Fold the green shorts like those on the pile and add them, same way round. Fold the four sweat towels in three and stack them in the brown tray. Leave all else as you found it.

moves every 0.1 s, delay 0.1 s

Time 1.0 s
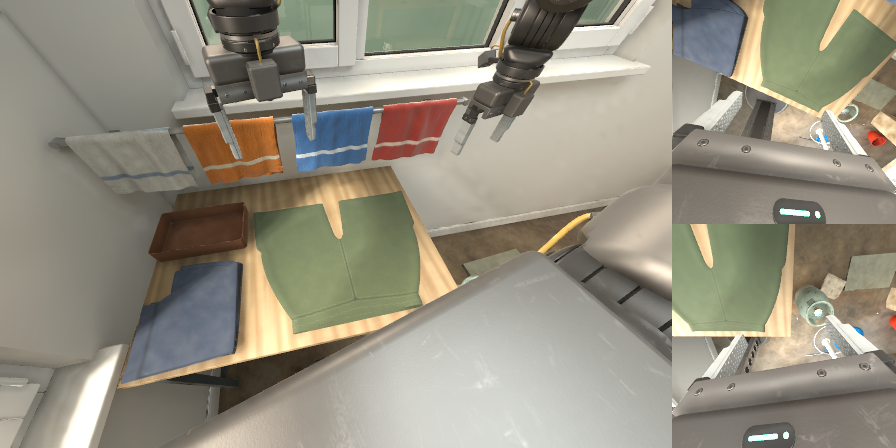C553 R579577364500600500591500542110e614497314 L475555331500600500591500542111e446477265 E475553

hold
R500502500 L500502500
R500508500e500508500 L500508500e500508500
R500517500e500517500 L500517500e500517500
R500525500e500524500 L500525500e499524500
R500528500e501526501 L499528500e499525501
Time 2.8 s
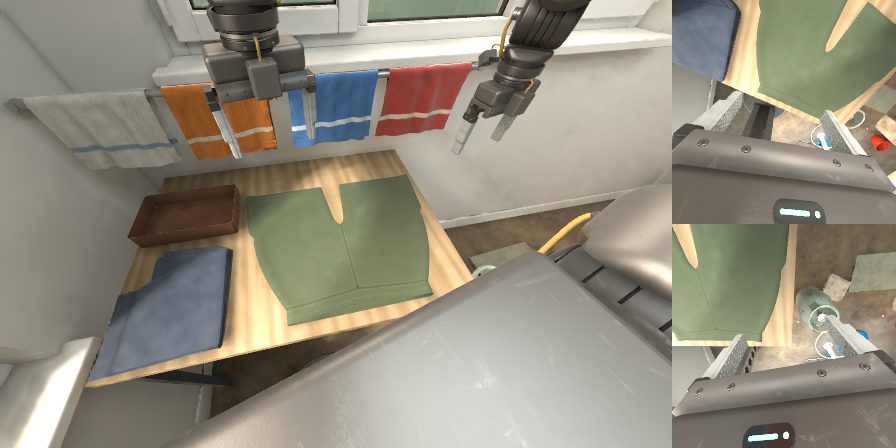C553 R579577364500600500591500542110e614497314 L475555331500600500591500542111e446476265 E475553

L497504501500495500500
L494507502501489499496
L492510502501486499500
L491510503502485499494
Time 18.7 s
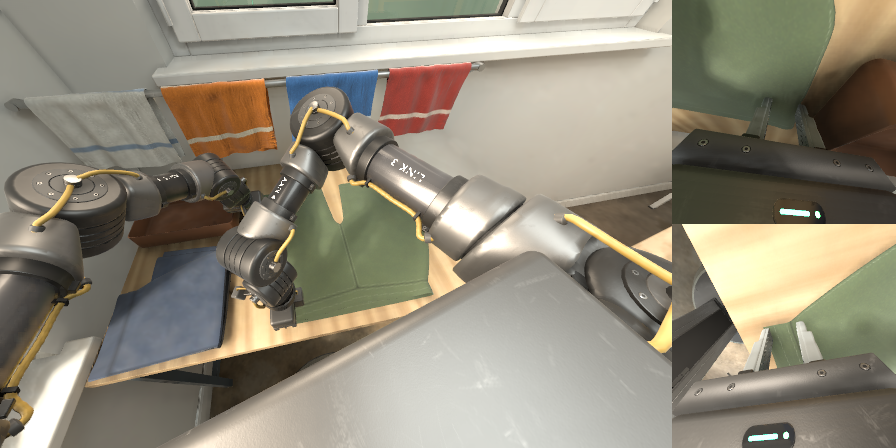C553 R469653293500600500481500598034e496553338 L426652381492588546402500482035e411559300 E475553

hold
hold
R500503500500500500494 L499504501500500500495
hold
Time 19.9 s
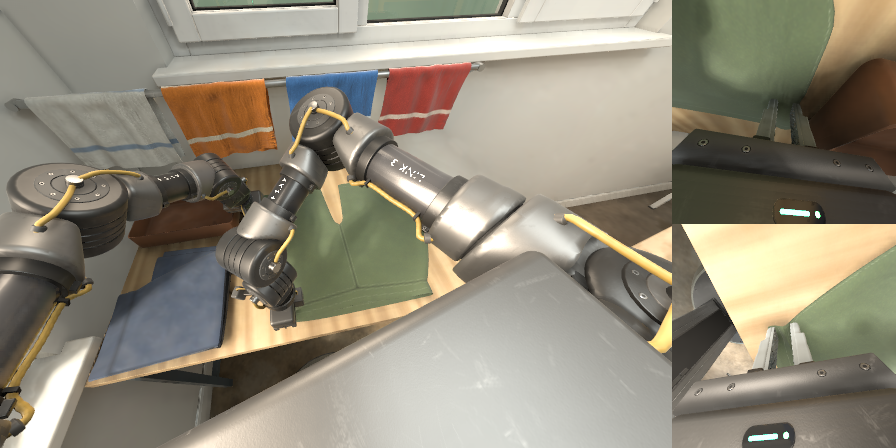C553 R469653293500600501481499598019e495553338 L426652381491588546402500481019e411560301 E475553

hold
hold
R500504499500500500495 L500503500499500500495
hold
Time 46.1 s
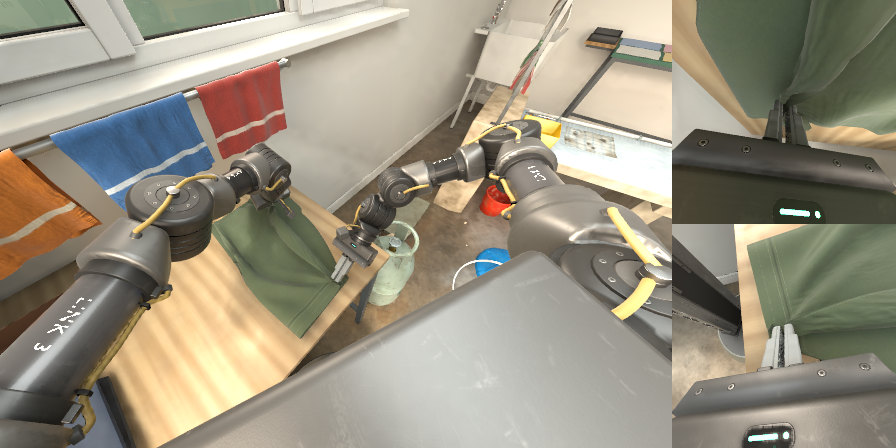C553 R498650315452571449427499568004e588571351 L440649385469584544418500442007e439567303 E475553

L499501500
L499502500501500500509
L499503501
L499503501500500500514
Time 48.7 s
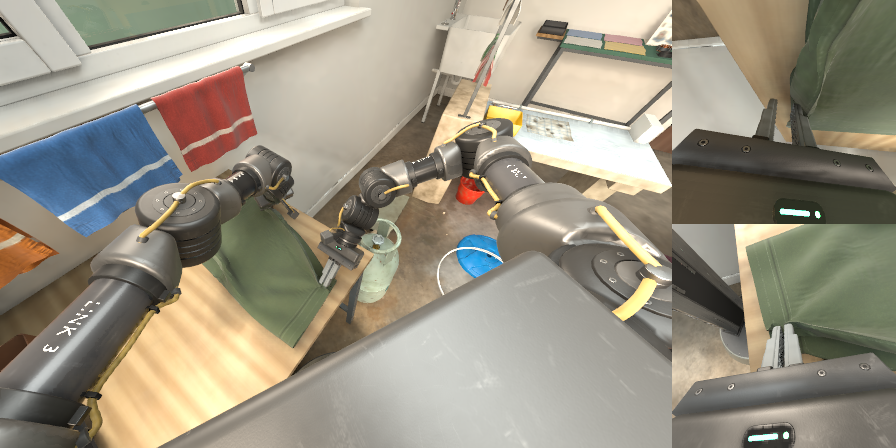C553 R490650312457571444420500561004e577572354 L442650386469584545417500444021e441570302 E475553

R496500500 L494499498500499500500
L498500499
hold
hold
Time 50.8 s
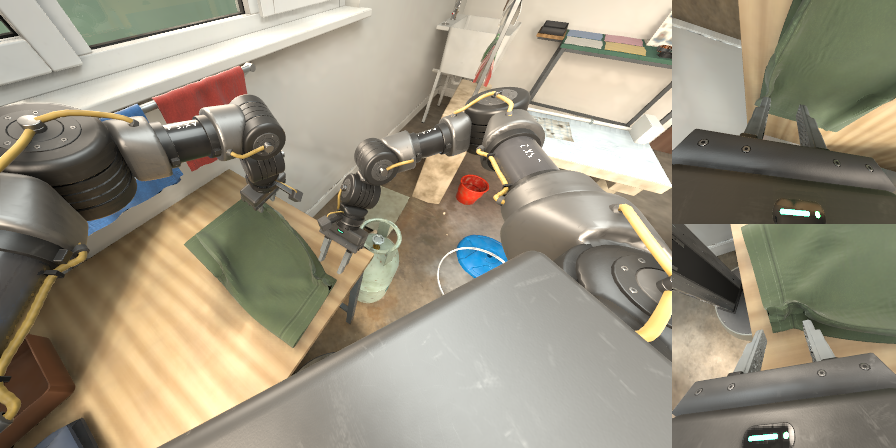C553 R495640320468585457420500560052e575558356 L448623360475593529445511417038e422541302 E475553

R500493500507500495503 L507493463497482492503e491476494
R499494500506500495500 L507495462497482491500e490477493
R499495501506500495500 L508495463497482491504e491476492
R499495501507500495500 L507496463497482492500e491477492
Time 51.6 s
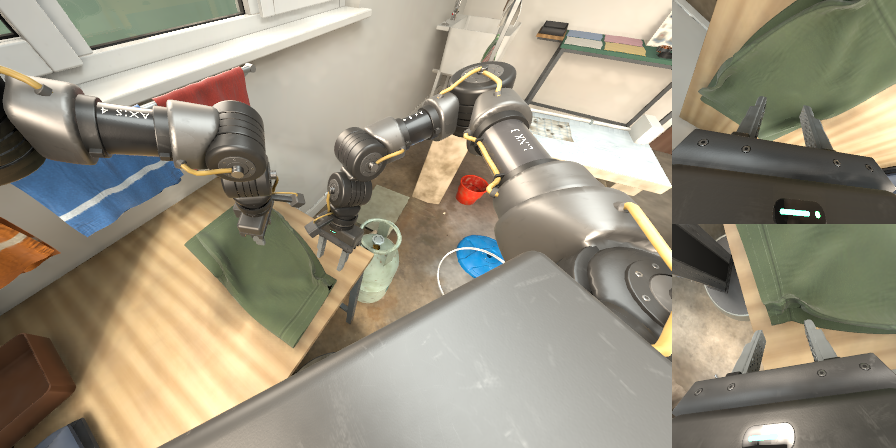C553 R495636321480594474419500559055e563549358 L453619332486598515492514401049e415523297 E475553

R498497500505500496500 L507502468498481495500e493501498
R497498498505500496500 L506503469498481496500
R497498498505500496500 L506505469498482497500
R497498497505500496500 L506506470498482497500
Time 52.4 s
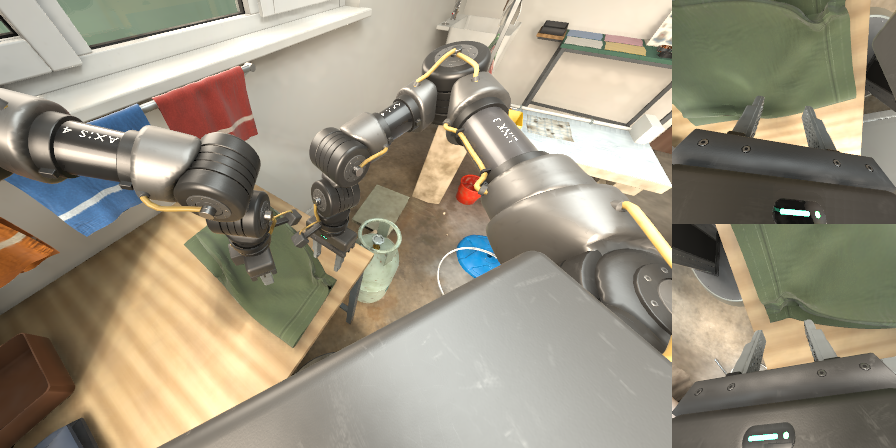C553 R493633320490599487420500559055e548543358 L458622307492600505542508410055e411525296 E475553

R496498496505500497500 L506509475498484496500
R496498495504500497500 L505509475498484497500
R496499495504500497500 L505510476499485497500e502507502
R496500495504500497500 L506511477499485498500e502508504
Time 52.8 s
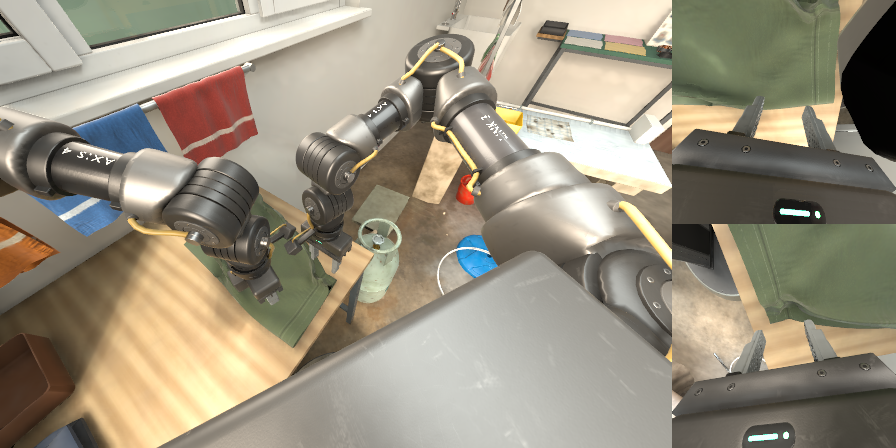C553 R491633318494600493420499559055e540540357 L460625297496600502561505421055e409529297 E475553

R496499496504500497500 L506511478499485498503e504510504
R496499496504500497500 L505511478499486497500
R496500496503500497500 L504511480499487497500
R498500497502500498500 L503506487499492498500
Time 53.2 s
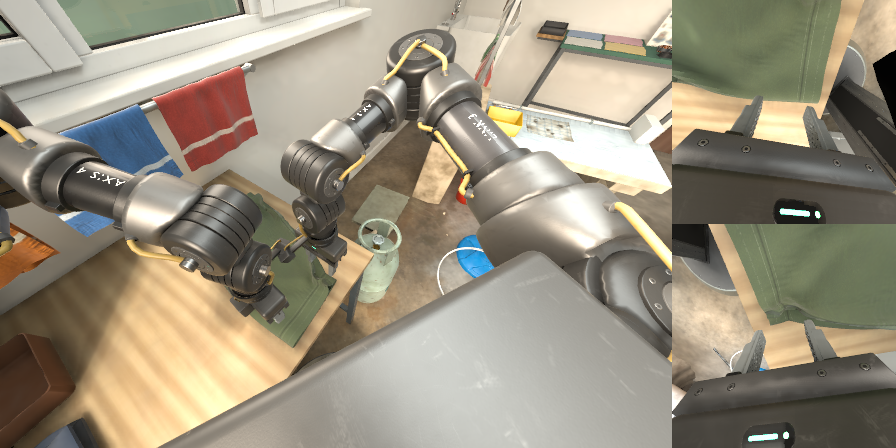C553 R489633317498600498420500559055e532539355 L463630288498600501576502435058e411533298 E475553

L502503495
hold
hold
hold
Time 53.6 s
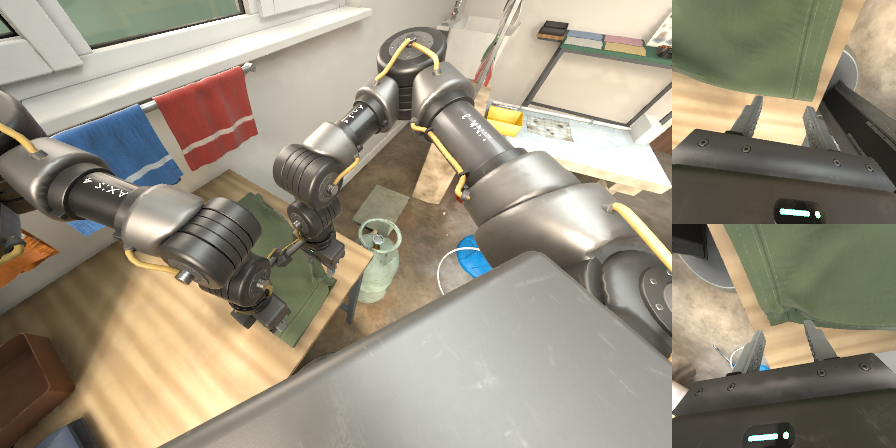C553 R489633316500600500420500559055e529538354 L463631285500600500581500441058e411535299 E475553

hold
hold
hold
R497503497 L501503499
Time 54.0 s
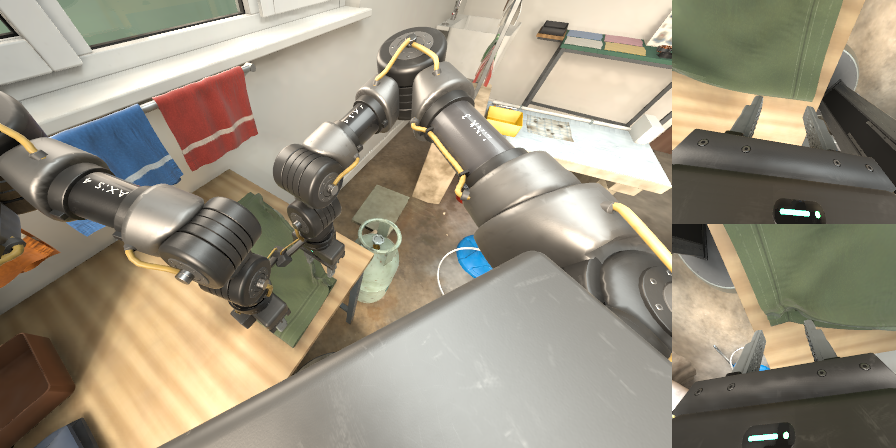C553 R489633316500600500420500559055e529538354 L463631285500600500580500441058e411535299 E475553

R493506494 L501506498
R491509492 L501509497
R491510492 L501509497
R492512493 L502510497
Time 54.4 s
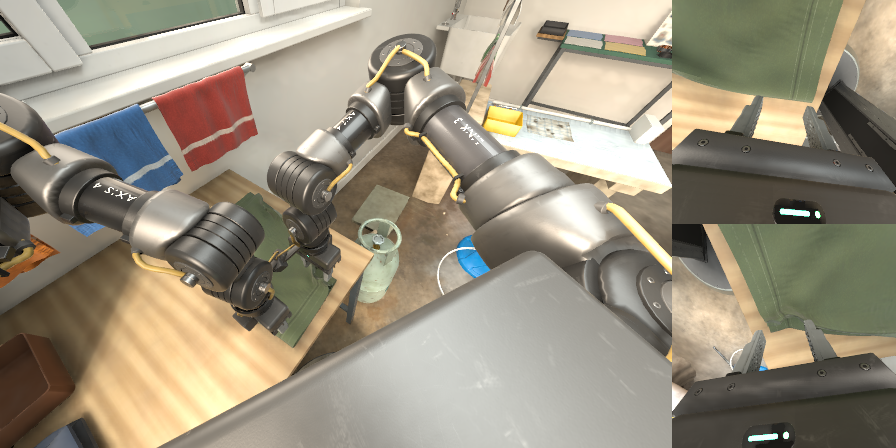C553 R487635314500600500420500559055e526540353 L464634284500600500580500441058e411537299 E475553

R493513494 L502510498
R494514495e489509497 L502511498
R495515496 L501511497
R495517498 L501512497
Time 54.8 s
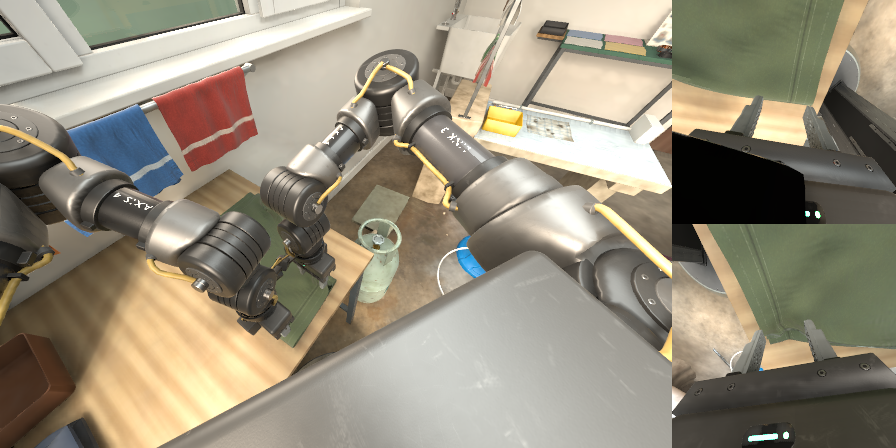C553 R484641311500600500420500559055e521545352 L464638283500600500580500441058e412542300 E475553

R497519498 L501512497
R498518499 L501512498
R499516501 L501512498
R502512506 L502512498
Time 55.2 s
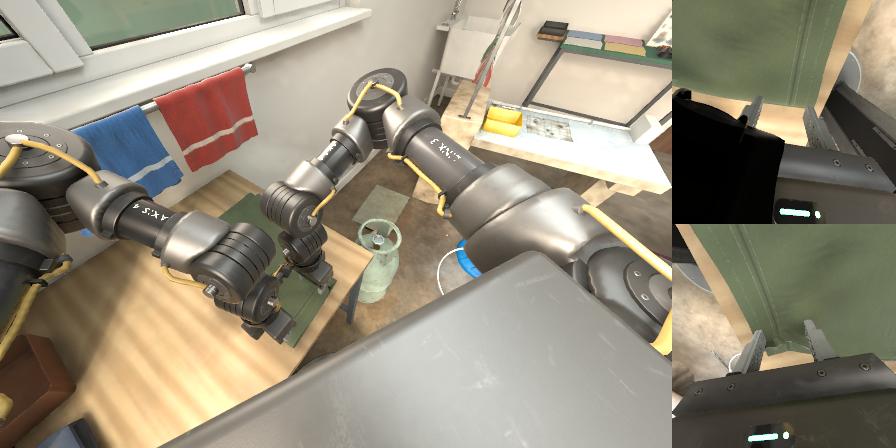C553 R483648311500600500420500559055e519551351 L465643282500600500580500441058e414546301 E475553

R506508511 L502511499
R510504515 L503510501
R512502516 L504508502
R512501515 L504506502
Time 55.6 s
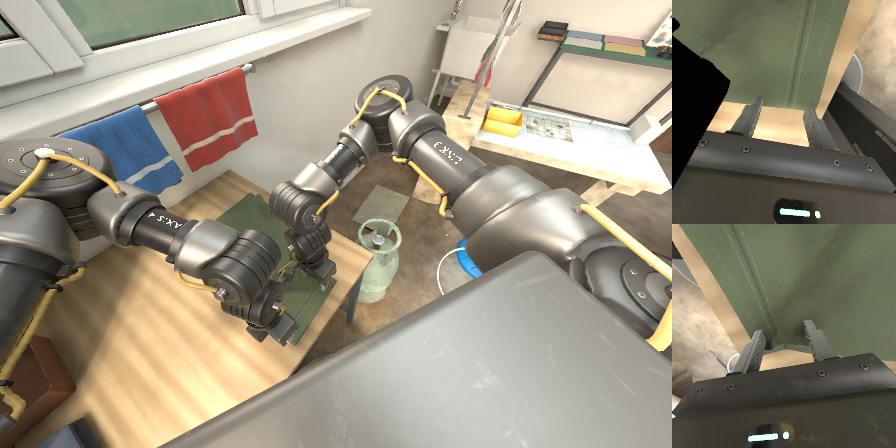C553 R485651315500600500420500559055e522554353 L466648282500600500580500441058e415551301 E475553

R509500512 L504506502
R504501505 L502507501
R500502500 L501507500500500500497
L500505500
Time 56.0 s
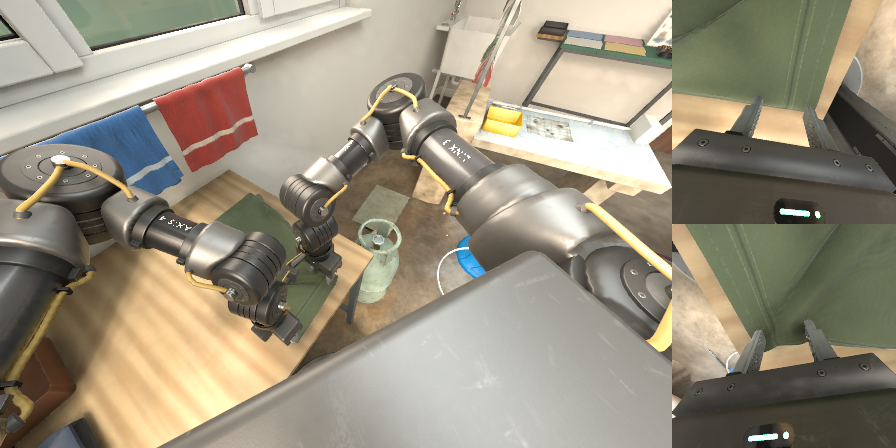C553 R488651319500600500420500559055e528554355 L467650283500600500580500441058e416554302 E475553

L500502500500500500490
hold
L500500499500500500509
hold
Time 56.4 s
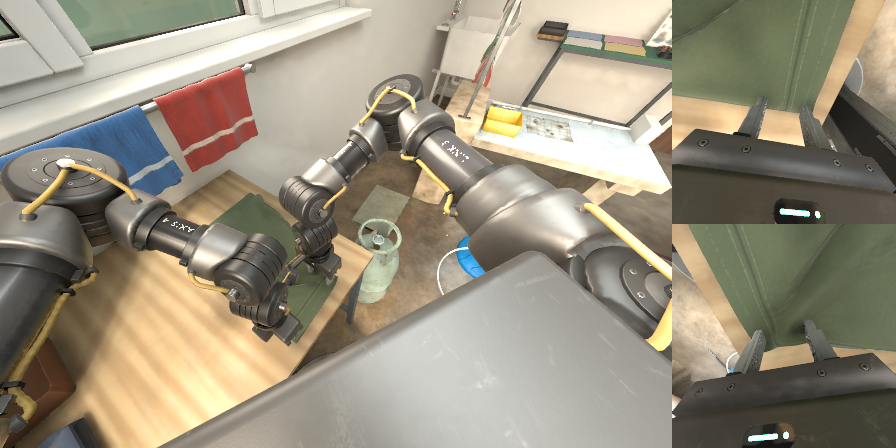C553 R488652319500600500420500559055e527554354 L467651283500600500580500441047e416555302 E475553

hold
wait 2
R499501500 L501501501
R499503500 L502503503
R500504499 L502505503
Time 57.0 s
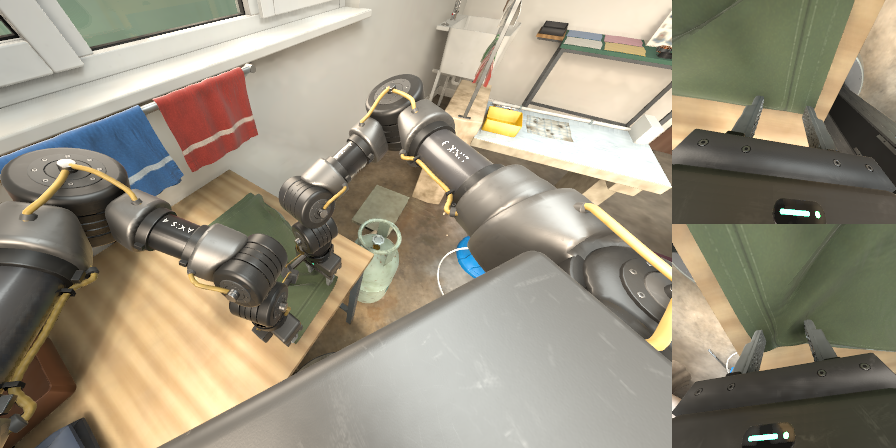C553 R488652319500600500420500559055e527554354 L467651283500600500580500441056e416555302 E475553

R500504500 L501505502
R500504500 L500504500
R500504500 L500504500
hold
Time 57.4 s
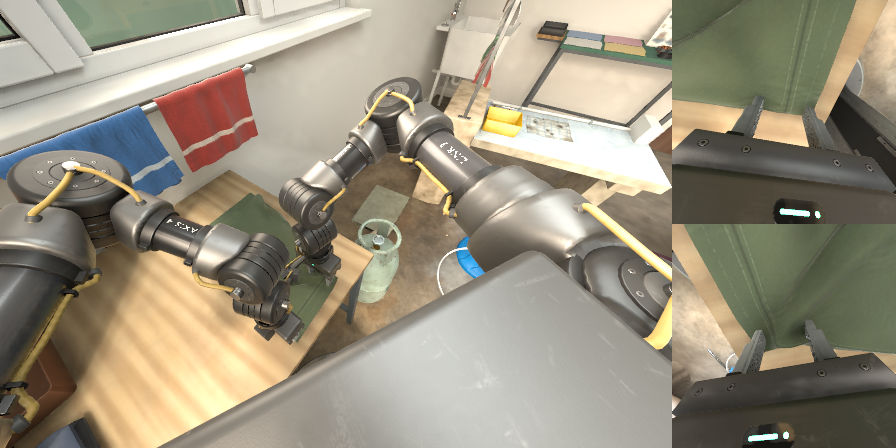C553 R487653319500600500419500559055e527555355 L467652284500600500580500440056e416556302 E475553

L500503501
hold
R500504500
hold
R500503500
R500503500500500500492 L498502501501499500491
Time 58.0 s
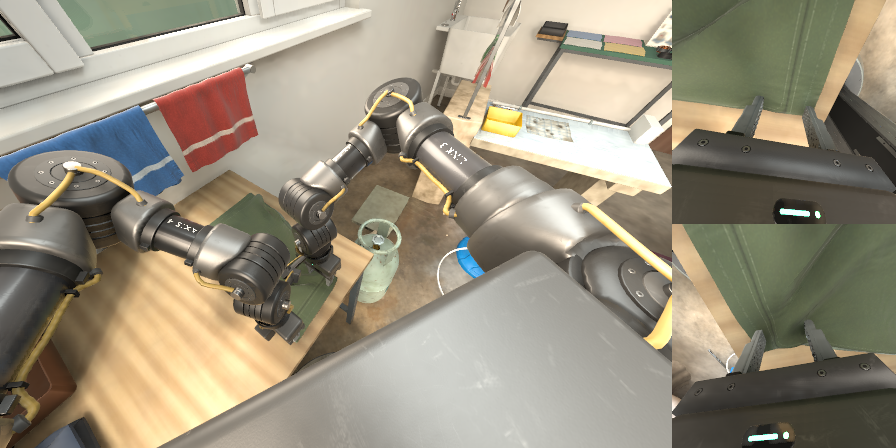C553 R487653319500600500419500559055e527555355 L468652284500600500580500440056e416556302 E475553

L499502501
hold
L500502500
R500504500500500501492 L500502500500500500492
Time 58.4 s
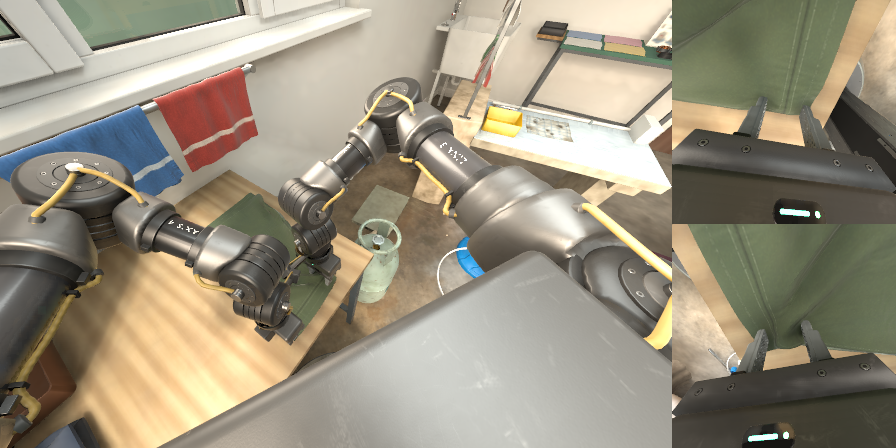C553 R488653319501600500419501559047e527555354 L467653284500600501581500441047e417557302 E475553

L500502500
R499503501 L500502501
L500503501
R499504501501500501490 L500503501500500500492
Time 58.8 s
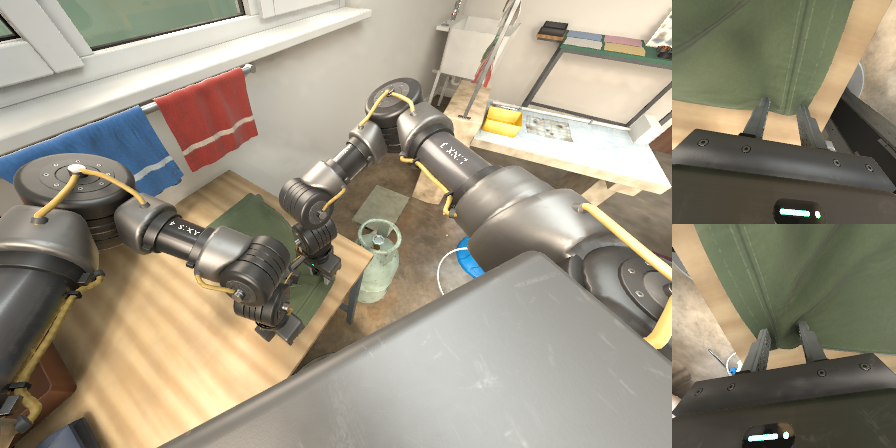C553 R488653319500600499419501559040e527555355 L467654284500600501581501441039e417557302 E475553

R500504501501500501490
hold
hold
R499503501500500500493 L500503500499500500491
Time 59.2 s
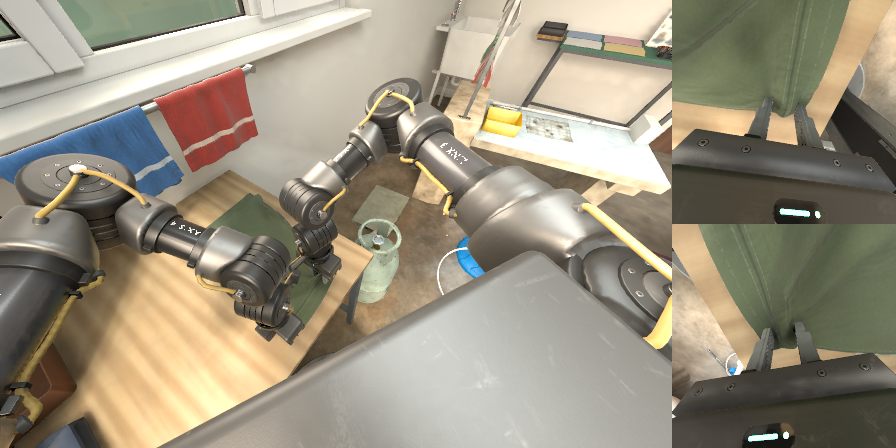C553 R488653319500600500419500559030e527556355 L467654284499600501581501441032e417557302 E475553

hold
R499504501
hold
hold
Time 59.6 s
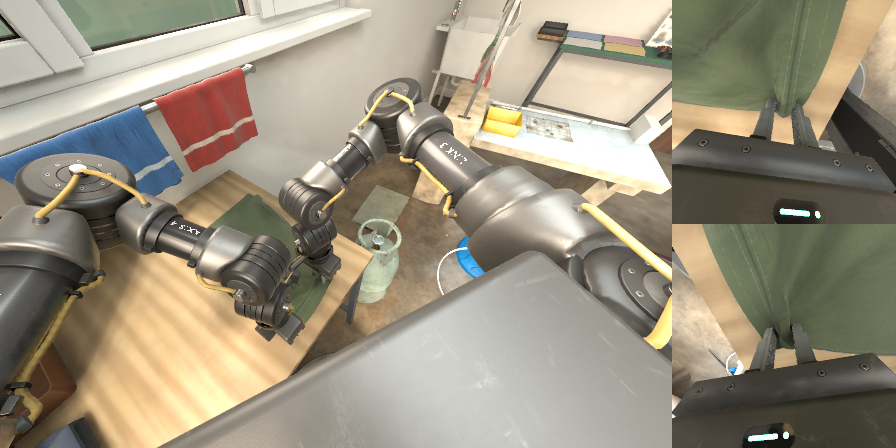C553 R488653319500600500419501559024e527555355 L467654284499600501581501441024e417557302 E475553

hold
R500503501500500501490 L500503500499500499491
R500503501500500501490
hold
R499504501
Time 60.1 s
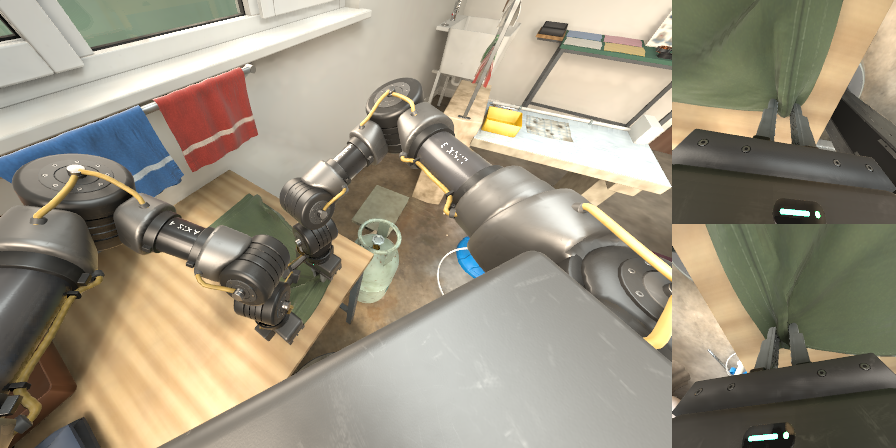C553 R488653319500600499419500559015e528556355 L467654284500600500581500441018e416557302 E475553

R499504501501501500493 L500504499500500500491
hold
L500503499
R500503501
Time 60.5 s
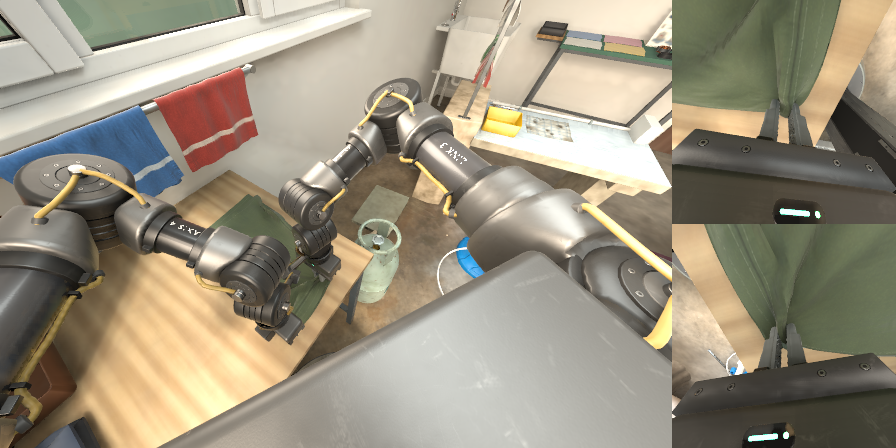C553 R487653319500600500420500559009e527556355 L467654284500600501581501441014e416557302 E475553

R500503501500500500495 L500503499499500500493
R500504501500500500495
L500504500
hold
L500503500
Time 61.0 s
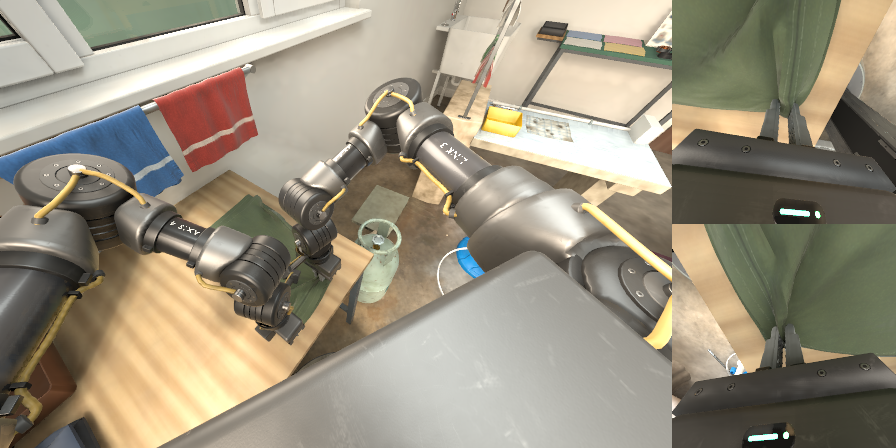C553 R488653319500600500419500559006e527555355 L467653284500600501581501441014e417557302 E475553

R500503501
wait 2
R499498501 L499498500
R499492501 L498492500
R498487502 L497486501499501500500
R499484501 L497483501
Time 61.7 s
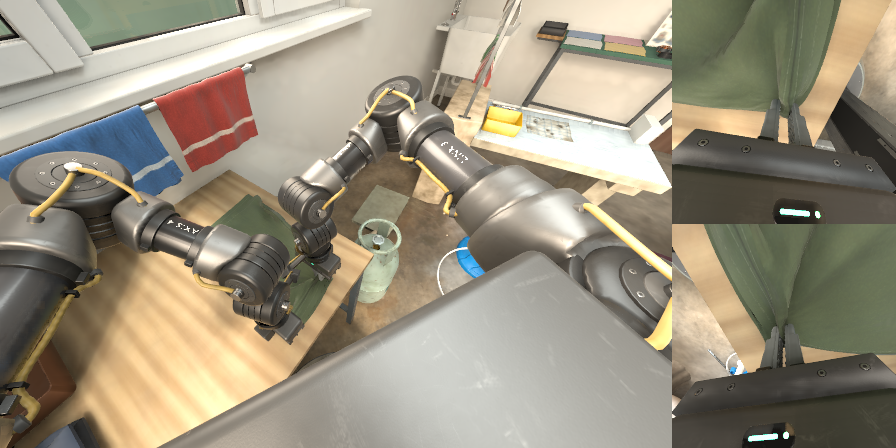C553 R487652319500600500419500559005e527554354 L467652284500600500581500441013e416556302 E475553

R499482501 L497482500
R498482501 L497482501
R498483502 L497484501
R498486501 L497485501
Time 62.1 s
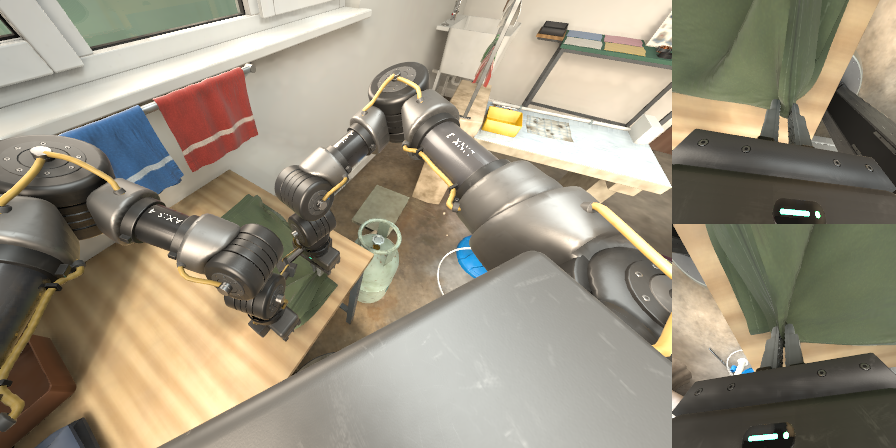C553 R486644319500600500420500559005e528548354 L466644285500600500580500441013e414548301 E475553

R499491500
L499496500
hold
hold
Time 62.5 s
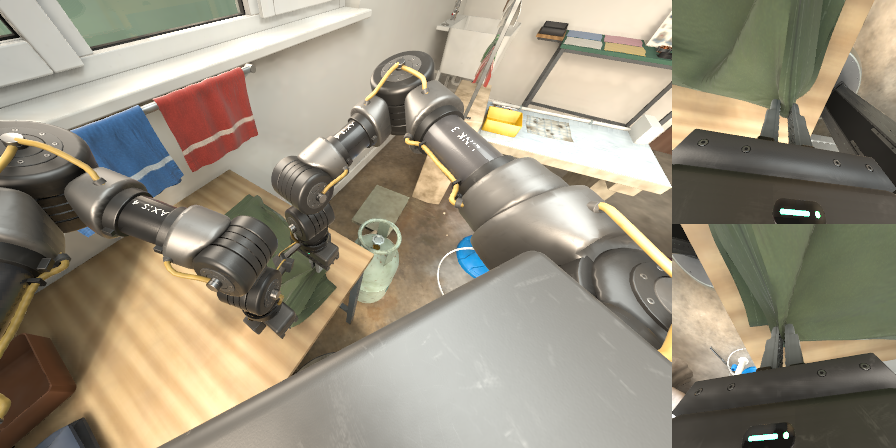C553 R486641320500600500420500559005e528546354 L465641285500600500580500441013e413546301 E475553

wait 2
R501506498 L502506499
R503512495 L503512498
R504516493 L504517497
R504516493 L503517497
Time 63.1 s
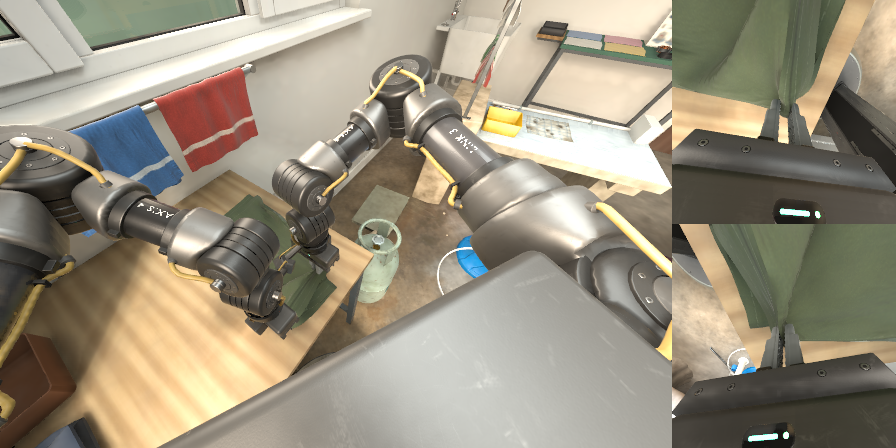C553 R487643319500600500420500559005e527548354 L466644284500600499580500441013e414548301 E475553

R503516493 L504517497
R503515493 L503515497
R502510495 L502510498
hold
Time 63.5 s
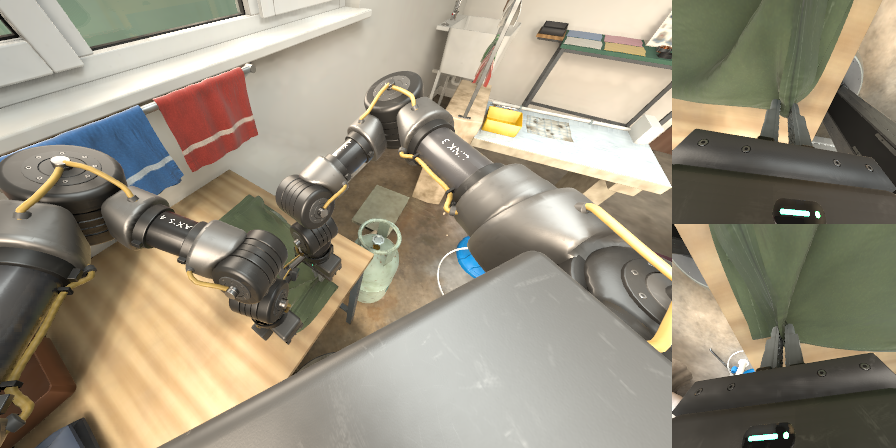C553 R488649316500600500419500559005e526553354 L467650283500600499580500441013e416555302 E475553

hold
hold
R500499499500499500524
R499498499500499500540
R499498499500500500540
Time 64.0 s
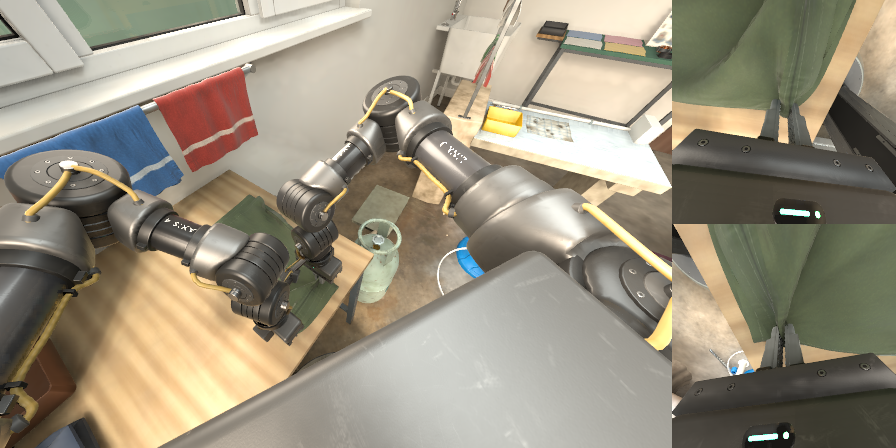C553 R488650315500600500419500559010e526554354 L467651283500600500580500441013e416556302 E475553

R499497500500500500540
R497497502500500500540
R494497504500500500540
R492499504500500500534
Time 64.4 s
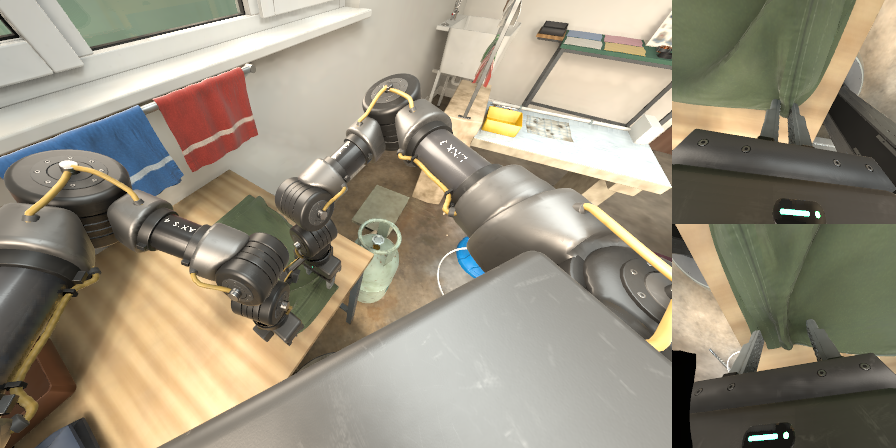C553 R487649316500600500419500559067e526554354 L467651283500600500580500441013e416556302 E475553

R493501504
R495503502
R498504501
R500503500
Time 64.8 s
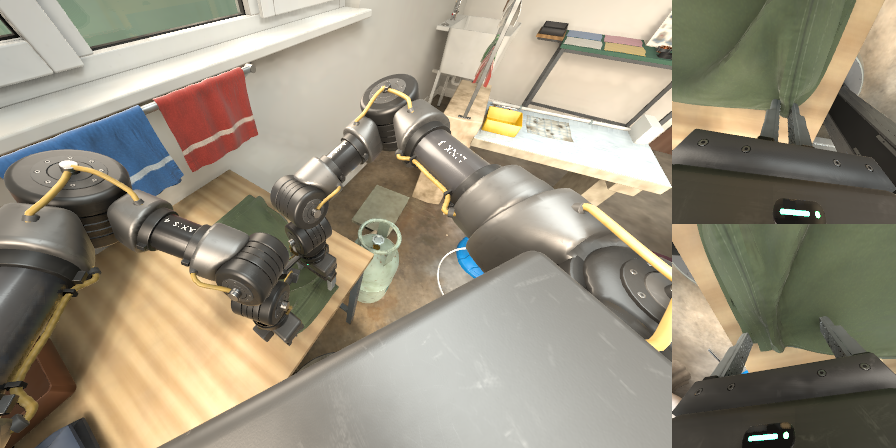C553 R485650317500600500419500559094e525554353 L467651283500600500580500441013e416556302 E475553

hold
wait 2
R501502500500501501500
R502504501501501502500
R503505501501501502500e503501501
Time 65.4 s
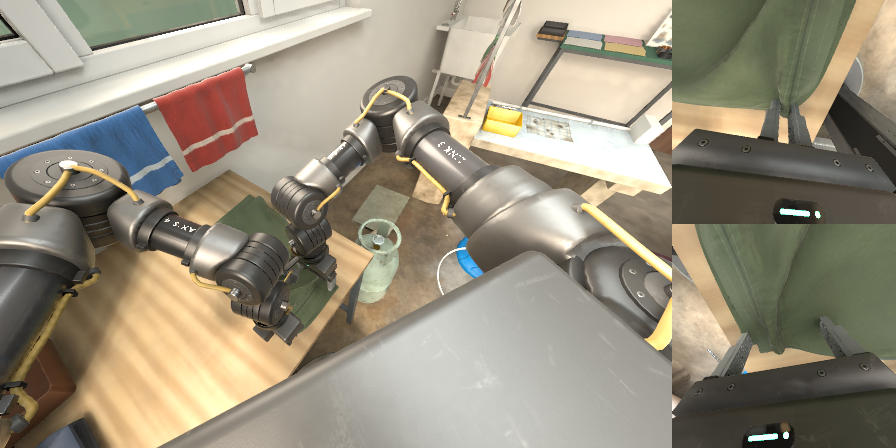C553 R485651317500600500419500559094e525555354 L467651283500600500580500441013e416556302 E475553

R502504500501500502500
R501502500
R500501500501500501500
hold
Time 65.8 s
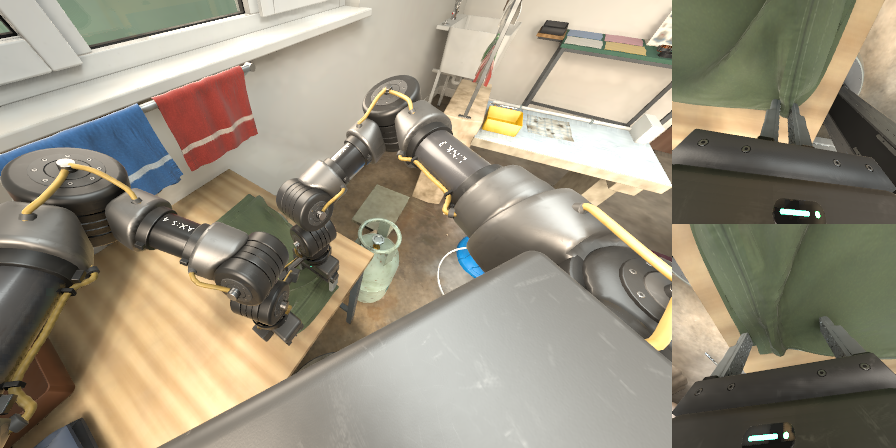C553 R486651317497600501420497559094e526554354 L467650283500600500580500441013e416555302 E475553

hold
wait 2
R500502500
R500503500
R500504500
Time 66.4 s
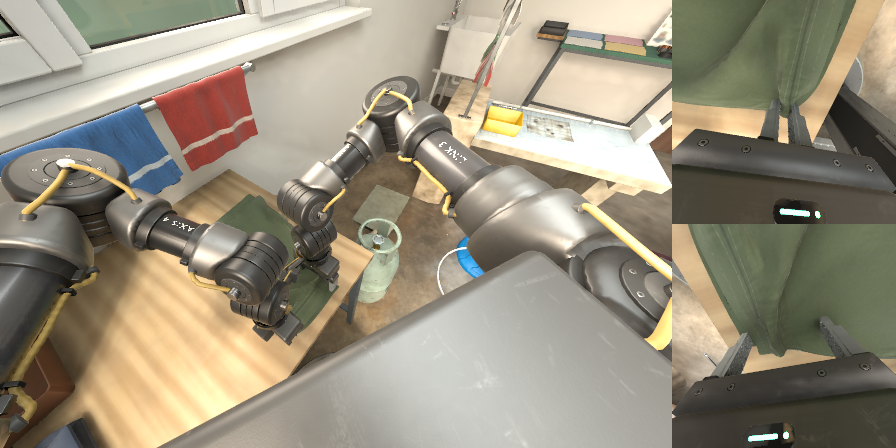C553 R486652318497600502420496560094e526555354 L467650283500600500580500441013e416555302 E475553

R500504500
R500504500
hold
hold
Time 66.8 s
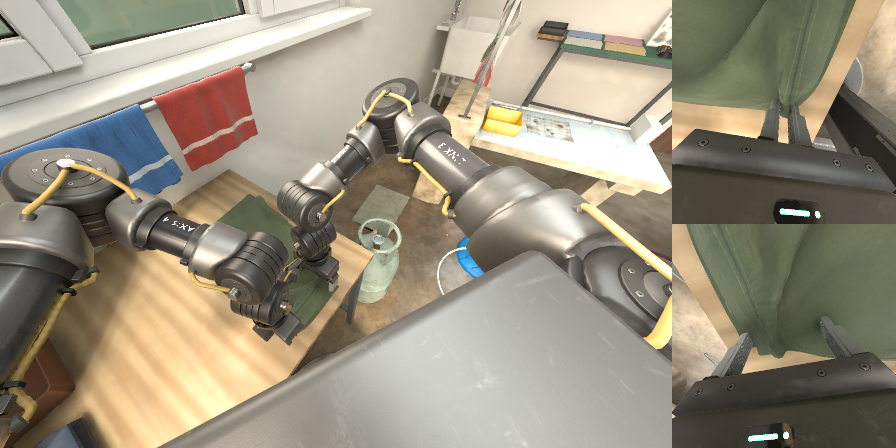C553 R486653318497600502420497560094e526555354 L467650283500600500580500441013e416555302 E475553

R500504500501500501490
hold
hold
hold
hold
